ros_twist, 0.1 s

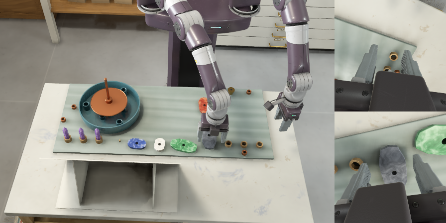R 546 56 795, 0 -1 -100, -1 -100 1, 77. L 512 310 861, 0 0 -100, 98 17 0, 44. Base. Camera 1348 -105 1972, -62 -1 -79, -3 100 2

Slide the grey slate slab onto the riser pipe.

right_twist: {linear: {x: 0.010, y: 0.001, z: -0.066}, angular: {x: 0.08, y: -0.08, z: 0.08}}
right_gripper: {position: 0.063}
left_twist: {linear: {x: 0.000, y: 0.000, z: 0.000}, angular: {x: 0.00, y: 0.00, z: 0.00}}
left_gripper: {position: 0.044}
cmd_vel: {linear: {x: 0.000, y: 0.000}, angular: {z: 0.00}}
